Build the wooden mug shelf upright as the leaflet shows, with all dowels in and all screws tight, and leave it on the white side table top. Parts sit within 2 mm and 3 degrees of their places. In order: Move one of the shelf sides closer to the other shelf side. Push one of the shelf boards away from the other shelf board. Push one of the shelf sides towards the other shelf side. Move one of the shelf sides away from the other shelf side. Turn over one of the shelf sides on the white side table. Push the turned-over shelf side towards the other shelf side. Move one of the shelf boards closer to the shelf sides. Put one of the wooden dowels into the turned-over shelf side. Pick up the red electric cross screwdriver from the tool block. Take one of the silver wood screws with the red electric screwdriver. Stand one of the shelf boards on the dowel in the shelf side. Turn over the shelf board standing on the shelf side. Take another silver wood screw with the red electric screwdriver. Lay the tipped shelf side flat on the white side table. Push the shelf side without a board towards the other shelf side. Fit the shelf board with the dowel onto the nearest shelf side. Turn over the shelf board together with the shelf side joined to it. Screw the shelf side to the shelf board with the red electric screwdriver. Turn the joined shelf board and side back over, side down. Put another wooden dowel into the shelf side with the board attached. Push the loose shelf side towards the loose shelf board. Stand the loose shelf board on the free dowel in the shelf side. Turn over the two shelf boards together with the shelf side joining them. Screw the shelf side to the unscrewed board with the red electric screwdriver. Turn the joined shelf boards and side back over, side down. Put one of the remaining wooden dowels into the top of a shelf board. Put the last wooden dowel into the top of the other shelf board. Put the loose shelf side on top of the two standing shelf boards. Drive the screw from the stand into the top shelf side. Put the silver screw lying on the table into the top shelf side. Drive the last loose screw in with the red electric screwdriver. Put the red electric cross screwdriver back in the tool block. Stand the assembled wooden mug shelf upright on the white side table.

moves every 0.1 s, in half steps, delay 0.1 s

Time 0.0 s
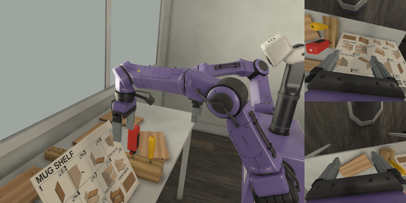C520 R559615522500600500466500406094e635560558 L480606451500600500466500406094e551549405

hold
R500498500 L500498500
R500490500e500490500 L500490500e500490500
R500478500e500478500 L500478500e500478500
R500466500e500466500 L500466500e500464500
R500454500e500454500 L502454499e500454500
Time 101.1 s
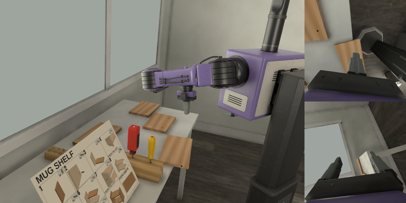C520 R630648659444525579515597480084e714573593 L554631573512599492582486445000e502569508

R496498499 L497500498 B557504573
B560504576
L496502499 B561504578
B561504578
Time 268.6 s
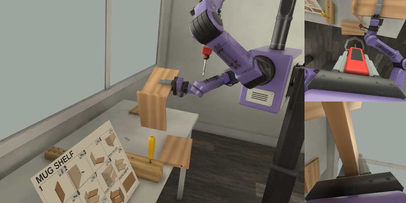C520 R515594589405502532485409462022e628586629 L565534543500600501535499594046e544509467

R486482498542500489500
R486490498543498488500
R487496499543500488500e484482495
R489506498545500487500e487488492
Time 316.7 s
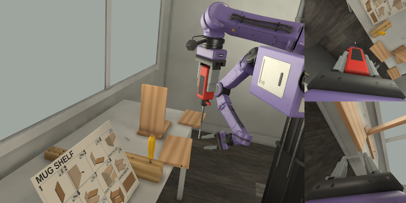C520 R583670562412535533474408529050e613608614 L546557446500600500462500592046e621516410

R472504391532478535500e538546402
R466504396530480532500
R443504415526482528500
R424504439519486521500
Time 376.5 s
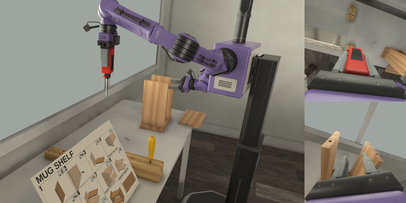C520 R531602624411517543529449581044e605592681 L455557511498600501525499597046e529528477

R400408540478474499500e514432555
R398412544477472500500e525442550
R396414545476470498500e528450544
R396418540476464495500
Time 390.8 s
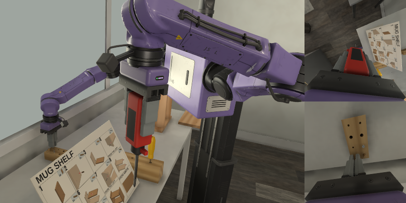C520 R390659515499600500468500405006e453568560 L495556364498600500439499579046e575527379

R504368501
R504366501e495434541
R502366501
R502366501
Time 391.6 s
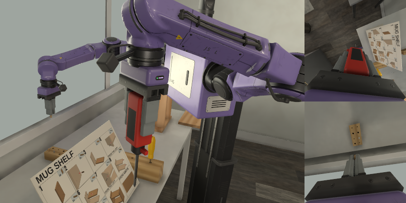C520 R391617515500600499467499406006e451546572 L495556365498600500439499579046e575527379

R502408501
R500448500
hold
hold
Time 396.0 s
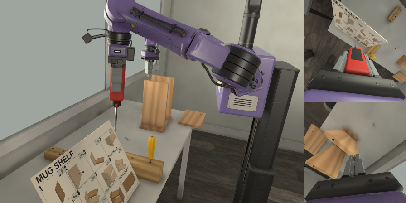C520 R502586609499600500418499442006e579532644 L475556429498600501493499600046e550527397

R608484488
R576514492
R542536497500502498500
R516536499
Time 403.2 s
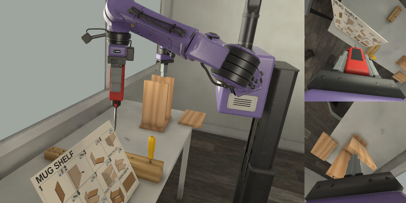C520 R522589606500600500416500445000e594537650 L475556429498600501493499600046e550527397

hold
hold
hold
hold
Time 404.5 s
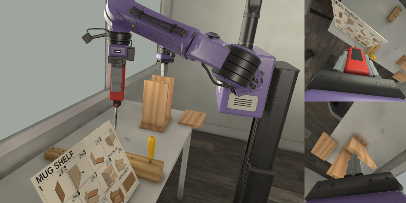C520 R522588607500600500416500445000e594537650 L475556429498600501493499600046e550527397

L502498500 B491500536
R503498495 L505498495 B487499553
L509496491 B484499563
B482499565
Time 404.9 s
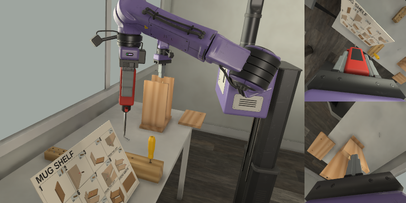C520 R517589598501600499422500438000e586537647 L486556417498600500484500599046e564527392

B484499560
B487499550
B491500535
L494498508 B496500516
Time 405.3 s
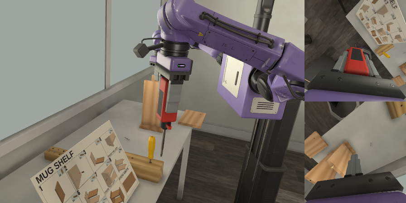C520 R512588578500600500434500425000e569536639 L514556395497600501467499594046e593527384

R498502504 B504500506
R498502504 L493500505 B516500507
R496502504 B529500516
B542501523
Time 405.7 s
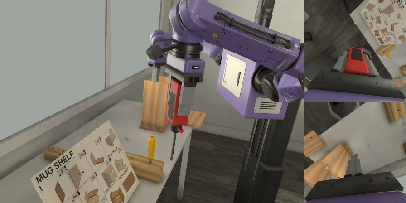C520 R508588575500600500437500423000e563536637 L517556391497600500463499593046e597527383

L491504495 B551501529
R493502495 B559502533
B564502536
B566502538
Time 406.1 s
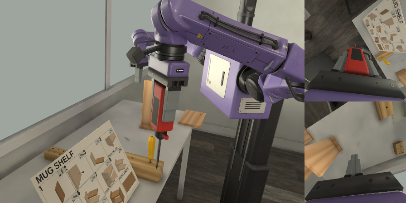C520 R483588563500600500443500418000e533537630 L506556381498600500456499590046e587527379

R500500500 B565502537
B563502536
B557502532
B548501527
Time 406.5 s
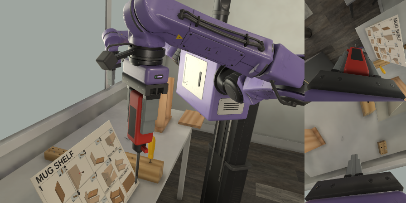C520 R451588543501600500453500412000e494536615 L494556365498600500446499584046e575527372

B538501521
B526501515
R508496507 L508492507 B513500508
hold
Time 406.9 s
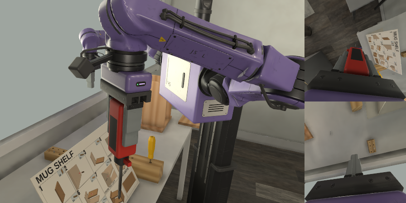C520 R432589529501600500459501409000e471536604 L487557354498600500441499580046e568527367

hold
R505498504
hold
hold
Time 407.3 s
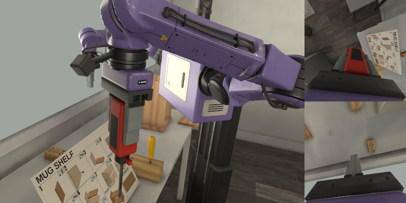C520 R432588530500600500459500409000e470536604 L488556355498600499441499580046e567527367

hold
hold
hold
hold
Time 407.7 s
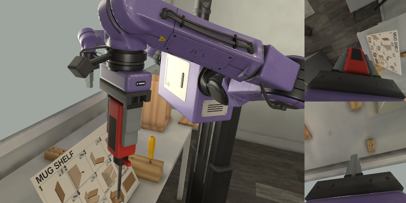C520 R432588529501600500459500409000e470536604 L487556354498600500441499580046e567527367

hold
hold
R474530488500498500521
R451560477
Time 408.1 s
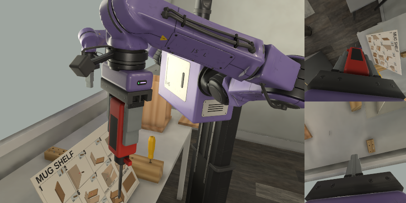C520 R432588529501600500459500409000e470536604 L487556354498600500441499580046e567527367

R429586467500496500500
R420594462500496500500
R419598461499494502500
R419598461499494502500
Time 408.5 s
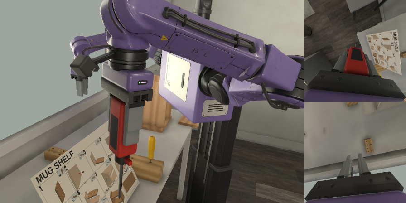C520 R423599525501600500460501408021e463537598 L487556354498600499441499580046e568527367

R421598460
R421596460499496502500
R419598461499494504500
R419598461
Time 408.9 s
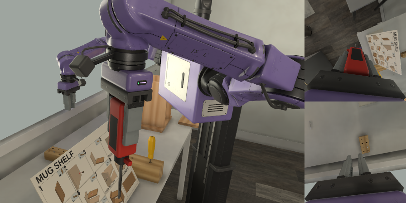C520 R410615519502600501463501407021e455541586 L487556354498600499441499580046e567527367

R420600462499494504500
R424600463
R430604465499496502500
R439610469499496502500
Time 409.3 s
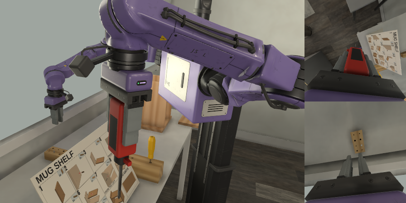C520 R397631513501600501466501406021e449548572 L487556354498600499441499580046e567527367

R455618477
R473620486
R488588493
R496550499
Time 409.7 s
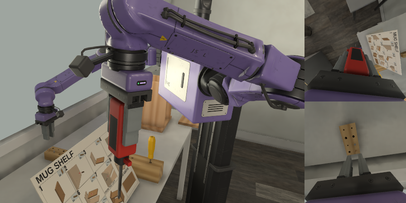C520 R389649508501600501467501406021e447560558 L487556354498600500441499580046e567527367

hold
hold
hold
hold
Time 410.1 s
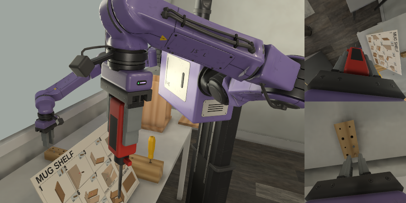C520 R389655508500600500467501406021e447564555 L487556354498600500441499580046e567527367

R497520501499498502500
R497536501
R499546502
R500544500
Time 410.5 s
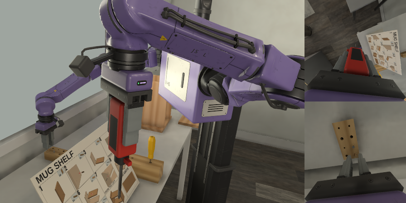C520 R388659508500600500468500405021e447565555 L487556354498600500441499580046e567527367

R500530500
hold
hold
hold
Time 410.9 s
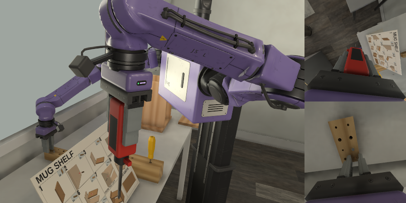C520 R388663508500600500468500405021e448569552 L487556354498600500441499580046e567527367

hold
hold
R500500500498500499479
hold
hold
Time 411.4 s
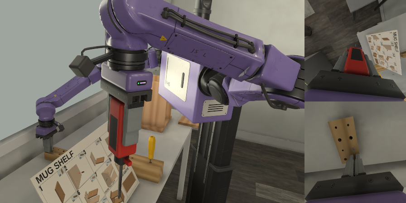C520 R388663508500600500468500405006e448569552 L487556354498600500441499580046e567527367

R501500503500500500500
hold
hold
R500500500
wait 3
R502458501
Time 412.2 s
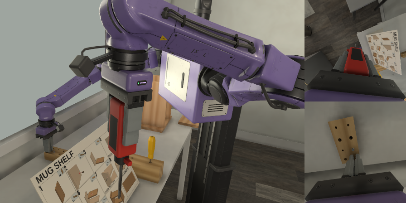C520 R388663508500600500468500405006e448569552 L487556354498600500441499580046e567527367

R502416501
R501378503e490430556
R504368501
R502364501
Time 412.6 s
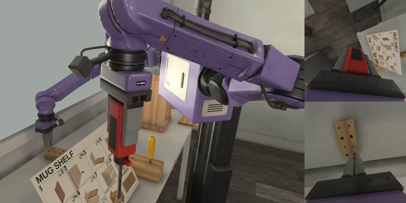C520 R388654508499600500468499405006e447563557 L487556354498600500441499580046e567527367

R502364501
R500364500
R502364501
R502362501
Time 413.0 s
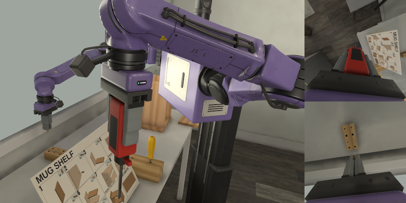C520 R388632508499600499468499405006e447551564 L487556354498600500441499580046e567527367

R502362501
R501362503
R501364503
R502364501
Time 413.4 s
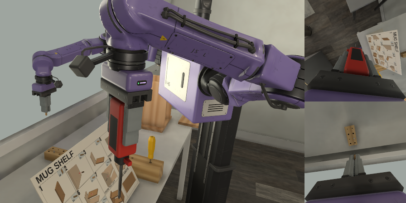C520 R388610508499600499468499405006e448540566 L487556354498600500441499580046e567527367

R502364501
R502364501
R502372501
R502406501
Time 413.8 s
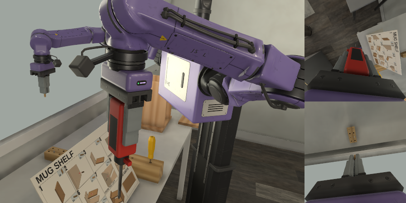C520 R388589508500600499468499405006e450530566 L487556354498600500441499580046e567527367

hold
hold
hold
hold
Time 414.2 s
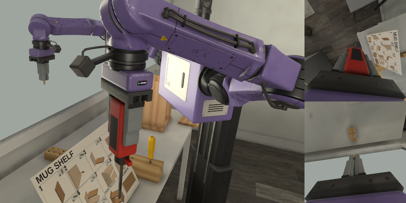C520 R389577508500600500468500405006e451525565 L487556354498600500441499580046e567527367

hold
B498500498
B491500491
B481500481
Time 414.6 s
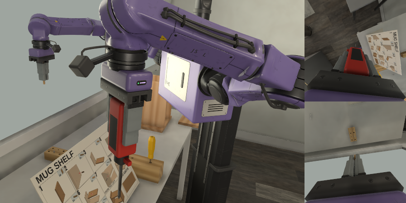C520 R389577508500600500468500405006e451525565 L487556354498600500441499580046e568527367

R504496506 L504494506 B471501469
R507494509 B462502458
R507494511 B453502450
L504494507 B446503445
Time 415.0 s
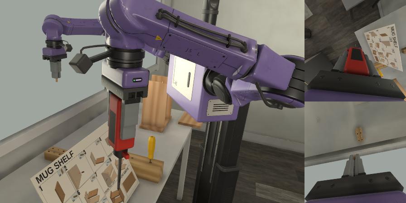C520 R400577525500600500460500408006e467525576 L486557363498600500447499585046e567527370

R505498503 B440503439
B435504434
L502496500 B431504431
B430505428
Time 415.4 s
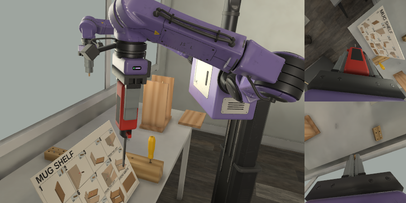C520 R431577559500600500445500416006e506525598 L487556385498600500463499593046e568527377

B430505428
B430505430
B433504434
R502498496502502500500 B437504438
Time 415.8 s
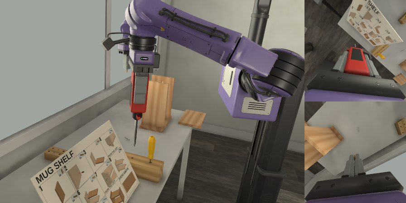C520 R475577592500600499429499430006e557525614 L493556410498600500483499599046e570527385

R499498496 B443504443
L500500498 B450503449
L498500499 B458502459
B466502468
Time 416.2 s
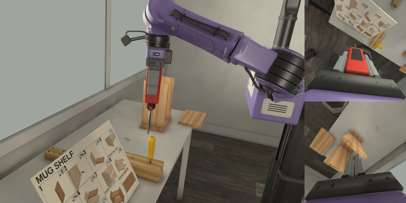C520 R517577611499600500417499444006e600525618 L503556429498600501501499600046e574527391

R495502497 B476501476
R495502498 L497500497 B486501487
R492502496499498498500 L497500497
hold
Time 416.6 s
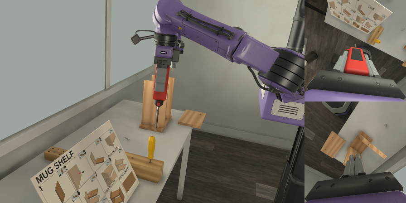C520 R536577616499600500413499450006e619525618 L508556436498600501508499600046e576527392

hold
hold
hold
hold
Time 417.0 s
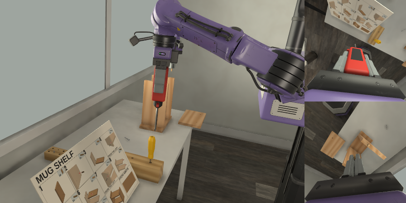C520 R534577616500600500414500450006e618525617 L507557435498600501508499600046e577527392

hold
hold
hold
hold
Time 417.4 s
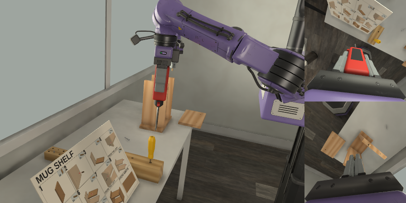C520 R535577616500600500413500450006e619525617 L508556435498600501508499600046e576527392

hold
hold
R503500518500512500500 B500500500
R501500536500524500500
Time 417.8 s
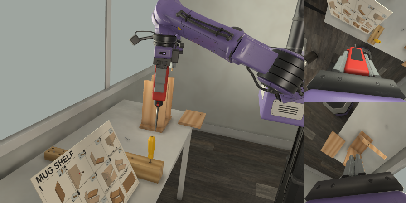C520 R535577616500600500413500450006e619525617 L508556435498600501508499600046e576527392

R500502556500536500500
R499500566500542500500
R500500573501546502500
R500500575501548502500
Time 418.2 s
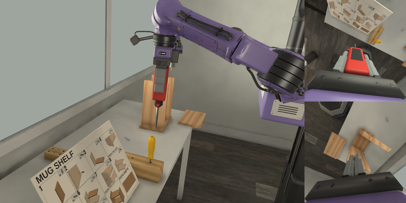C520 R534577623500600500407500464006e618526617 L507556435498600501508499600046e576527392

R500504575501548502500
R500508575500546500500
R499518571502544499500
R499530566502542499500
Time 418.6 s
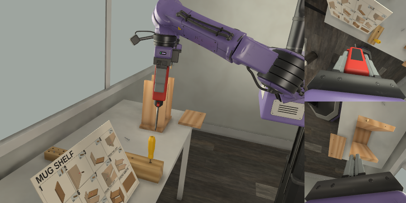C520 R534578635500600499400500490006e616528617 L508556435498600501508499600046e576527392

R501546547503530501500
R502552527
R502540510501506502500
hold
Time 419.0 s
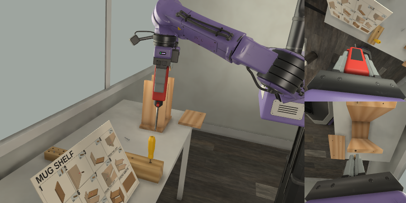C520 R534584643500600500400500509006e614532616 L507556435498600501508499600046e576527392

hold
hold
hold
hold
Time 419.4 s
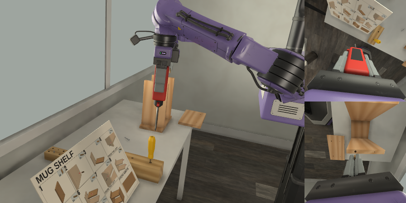C520 R534586644499600500400499510006e614533617 L508556435498600501508499600046e576527392

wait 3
R499512498499500498500
R499526496
R499534498
R500532500
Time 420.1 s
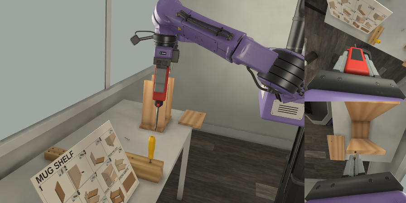C520 R534588643500600500400500510006e614534617 L508556435498600501508499600046e576527392

R500524500
R502518499
R502514499
R502512499
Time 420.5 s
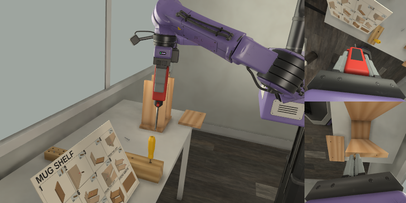C520 R534592643500600500400500510006e614536617 L507556435498600501508499600046e576527392

R501510502
R501512502
R501514502
R502516499
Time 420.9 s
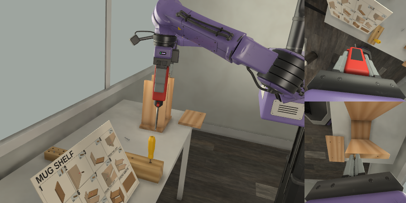C520 R534594643500600500400500510006e614537617 L507556435498600501508499600046e576527392

R502518499
R503522501
R500522500
R500520500
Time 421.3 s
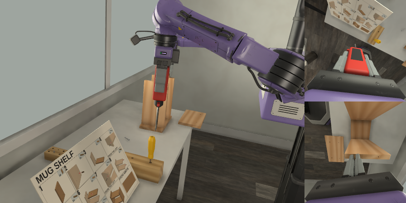C520 R534596643500600501400500510006e614538618 L508556435498600501508499600046e576527392

hold
R500518500
hold
hold
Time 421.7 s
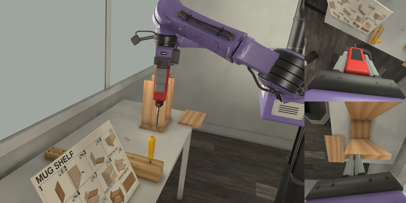C520 R534596643500600500400500510006e614538618 L508556435498600501508499600046e576527392

R502506499499500498514
R503496501500500500510
R501482502
R501464502500500500500
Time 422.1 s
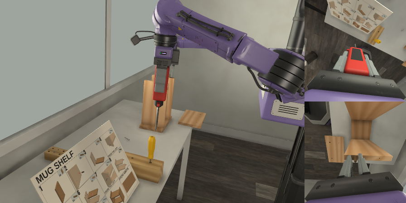C520 R534597643500600500400500510016e614538618 L508556435498600501508499600046e576527392

R501466497
hold
hold
hold
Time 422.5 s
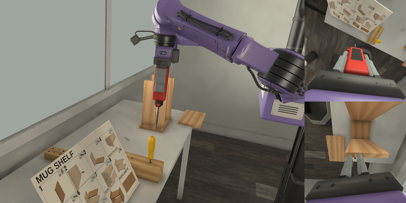C520 R534592643500600500400500510016e614536617 L508556435498600501508499600046e576527392

hold
hold
hold
hold
